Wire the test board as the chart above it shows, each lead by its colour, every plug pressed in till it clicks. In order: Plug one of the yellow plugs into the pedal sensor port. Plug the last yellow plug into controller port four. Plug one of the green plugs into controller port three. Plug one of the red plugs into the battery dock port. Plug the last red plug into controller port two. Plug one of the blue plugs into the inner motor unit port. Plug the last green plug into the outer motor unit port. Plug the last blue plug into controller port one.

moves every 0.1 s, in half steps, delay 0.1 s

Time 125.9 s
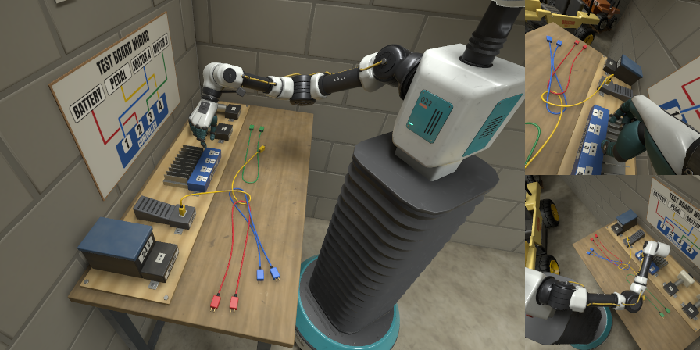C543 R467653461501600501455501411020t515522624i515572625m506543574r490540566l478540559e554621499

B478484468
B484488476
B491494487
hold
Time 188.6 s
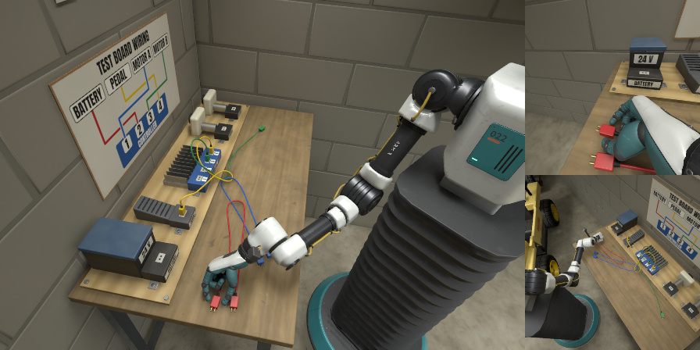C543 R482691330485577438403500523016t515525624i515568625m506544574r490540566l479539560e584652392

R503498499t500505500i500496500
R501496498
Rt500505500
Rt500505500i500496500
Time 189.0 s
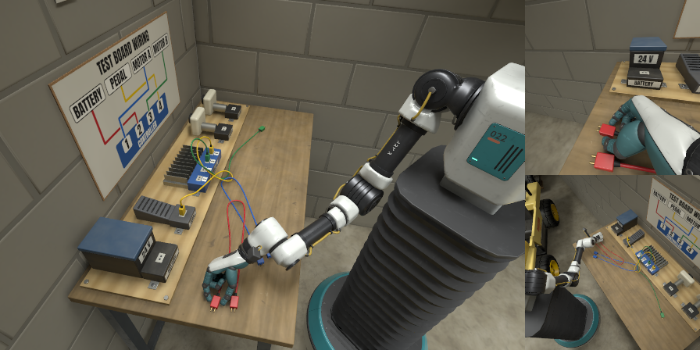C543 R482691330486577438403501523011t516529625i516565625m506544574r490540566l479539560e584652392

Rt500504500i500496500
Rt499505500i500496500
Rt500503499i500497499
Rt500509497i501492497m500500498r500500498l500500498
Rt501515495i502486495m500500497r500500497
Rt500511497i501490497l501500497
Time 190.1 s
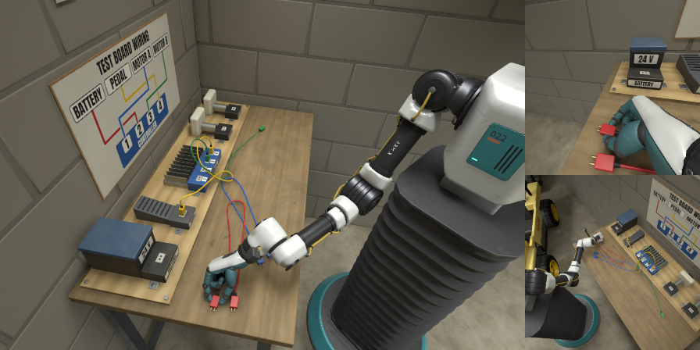C543 R482691330485577438403501523006t515532624i516563625m506544569r490540561l479540555e584652392

Rm500500497r500501498l500501498
hold
R502482501501498503500
R499460502503496504500m500501499r499501499l500501499
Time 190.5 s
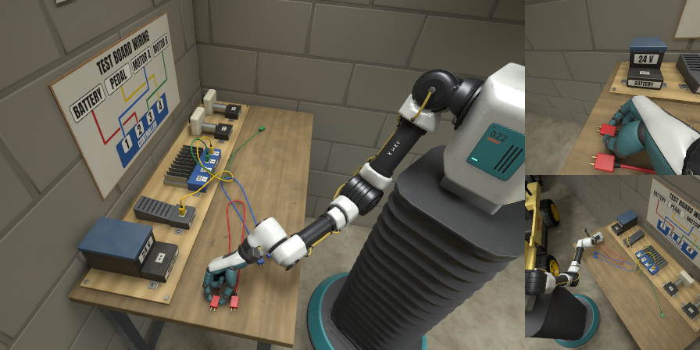C543 R482691330485577438403501523006t515532624i515563625m506544566r491541559l479540553e584652392

R489442504512490508500
R477434507522480515500
R469438510530472521500
R467446513533470524500
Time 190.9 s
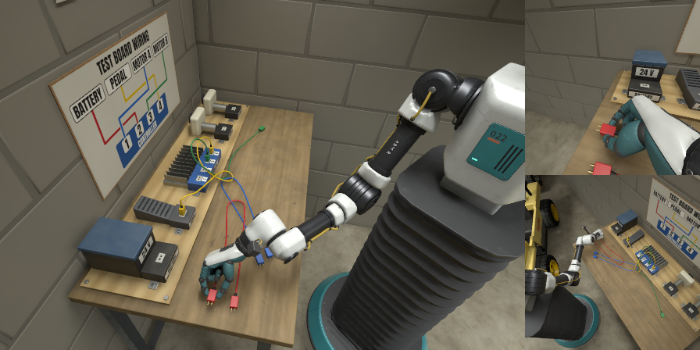C543 R479682331485580442402494516007t515532624i515563625m506545565r490542558l478541552e582651393

R469458514533470524500
R469462514535470525500
R471464515535470525500
R471468515535470525500
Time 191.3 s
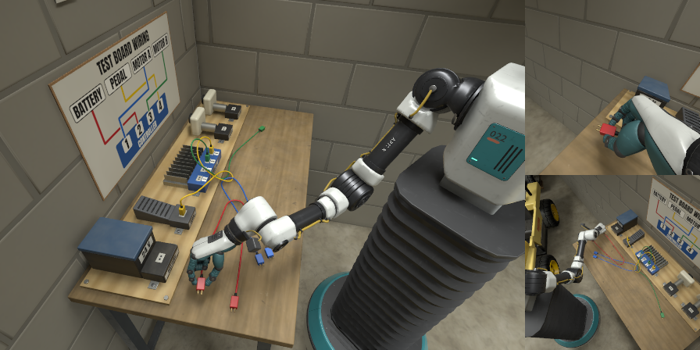C543 R471673335480590461404474489007t515532624i515563625m506545565r490542558l478541552e574648393

R472474518534470523500
R472478518534470523500
R472482518534470523500
R474486518535470523500
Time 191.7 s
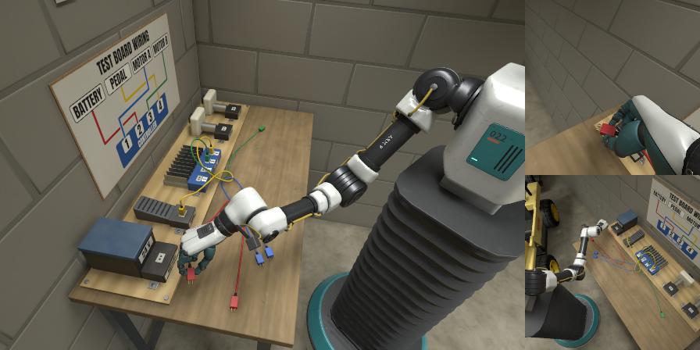C543 R465669339472593478414465463007t515532624i515563625m506545565r490542558l478541552e569645394

R476488518535470523500
R476488518535470523500
R476488518534470523500
R476486518535470523500
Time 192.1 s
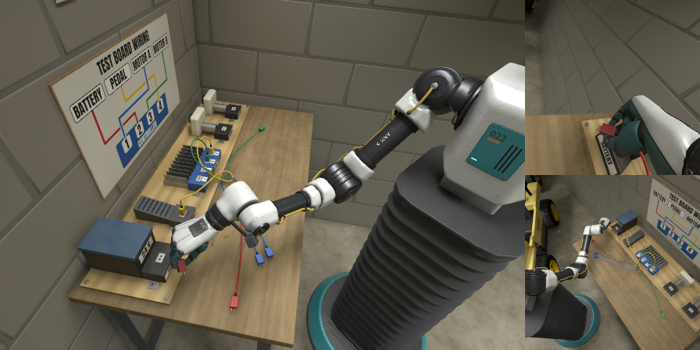C543 R459667342462592491428464441007t515532624i515563625m506545565r490542558l478541552e566643395

R477484520535470523500
R478482518536470522500
R476476518535470523500
R475474519535470523500
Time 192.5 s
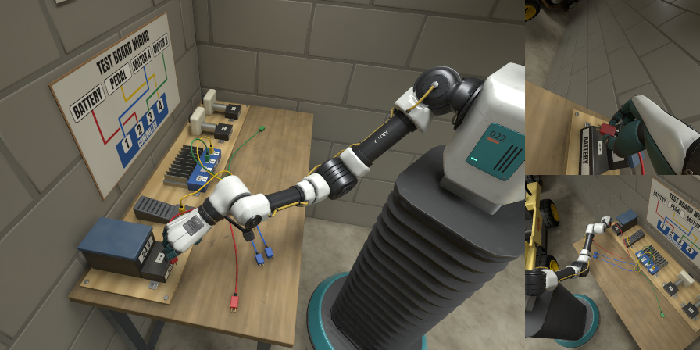C543 R454665346448585504447471420007t515532624i515563625m506545565r490542558l478541552e562640396

R475472519535470525500
R476472518533472524500
R477476516532474522500
R480482515528478520500
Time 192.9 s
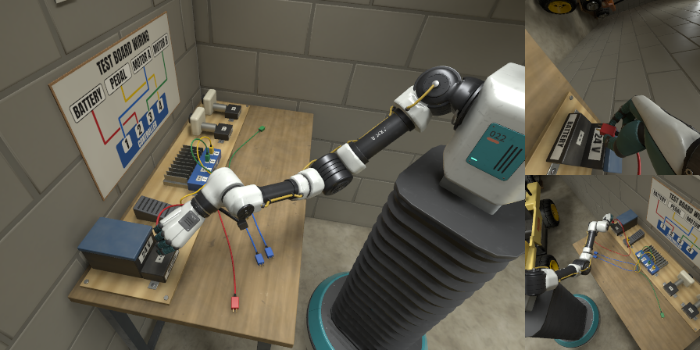C543 R447660350433574511468485406007t515532624i515563625m506545565r490542558l478541552e559637397

R486496511521484517500
R494514508513490510500
R498524504
R502522501
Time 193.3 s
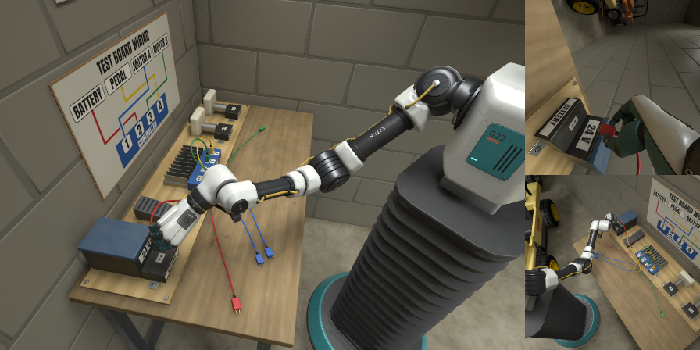C543 R443659353424564513481497402007t515532624i515563625m506545565r490542558l478541552e557636398

R504516500
R504508500
hold
R503498499
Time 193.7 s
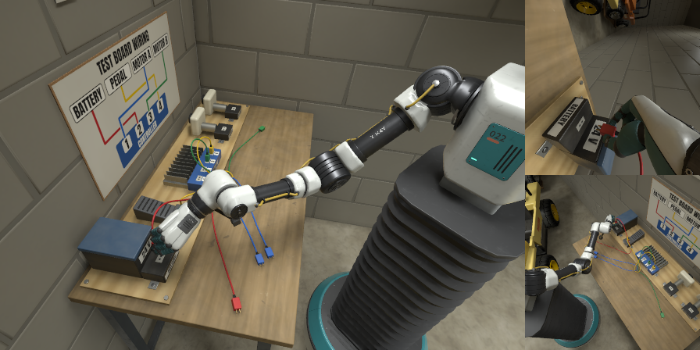C543 R443664353424563513481497402007t515532624i515563625m506545565r490542558l478541552e558636398

hold
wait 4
R505494498
hold
hold
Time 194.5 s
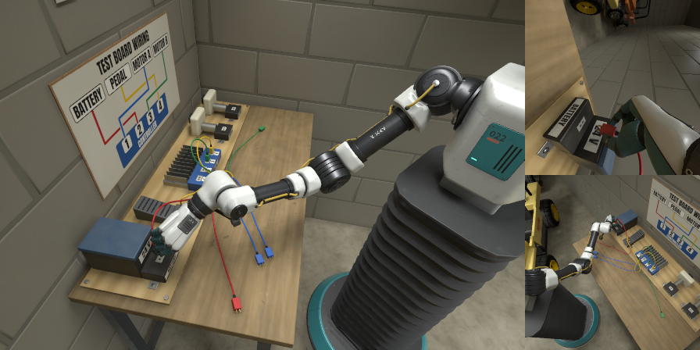C543 R443664353424563513481497402007t515532624i515563625m506545565r490542558l478541552e558636398

hold
hold
hold
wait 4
R503506499503500504500
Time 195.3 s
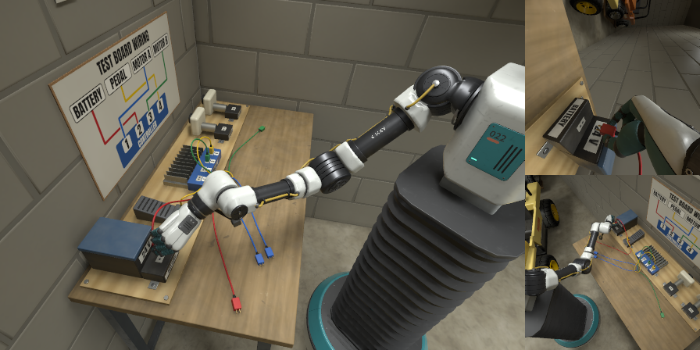C543 R443664353424563513481497402007t515532624i515563625m506545565r490542558l478541552e558636398

R503518499506500505500
R503528499506500505500
R503530499505500504500
R502526501503500504500
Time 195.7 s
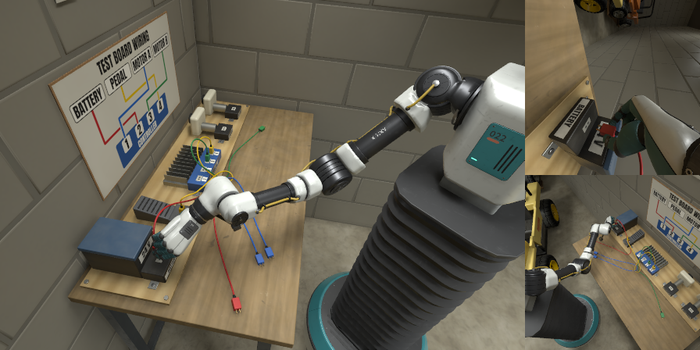C543 R443669353422561515481500402007t515532624i515563625m506545565r490542558l478541552e559637396

R504520502
R504510502
R504508500
R503504499
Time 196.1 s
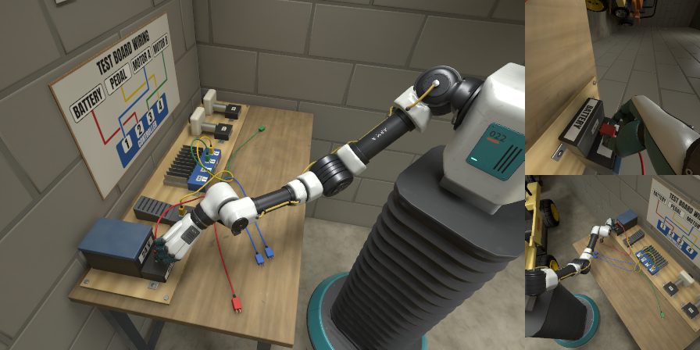C543 R443673353421560515481501402007t515532624i515563625m506545565r490542558l478541552e559637396

R504502497
R502498496
R502498496
R500498500
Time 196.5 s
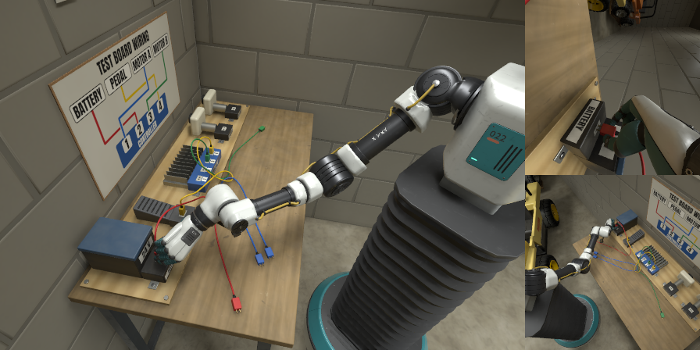C543 R443674353421560515481501402007t515532624i515563625m506545565r490542558l478541552e559637395

R501498503
R504498506
R506500505
R510500502499500502500t502506499r500501499
